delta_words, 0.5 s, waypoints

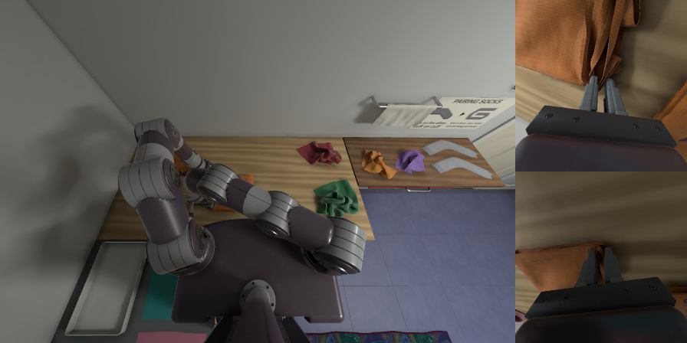R -229 818 274, 17 99 0, -99 17 0, 16. L -228 818 428, 32 95 -1, -95 32 -1, 16. Base. Head 0 60. Camera 1651, 1 87 50, 100 -1 0

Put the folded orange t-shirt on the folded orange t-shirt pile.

R left 16 up 21 away 1 tipleft 8 L left 23 up 21 tipleft 3 B500500500
